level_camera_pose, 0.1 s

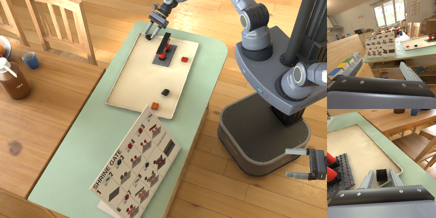R -183 1470 1496, -59 57 -57, -69 0 72, 46. L 378 1234 561, -97 16 18, 23 33 92, 110. Base. Camera 2220, -6 83 55, 100 7 0
R454867624441557443431500572046 L595809390403516518523533592110 B500500500

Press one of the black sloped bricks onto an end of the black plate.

R454867624441557443431500572006
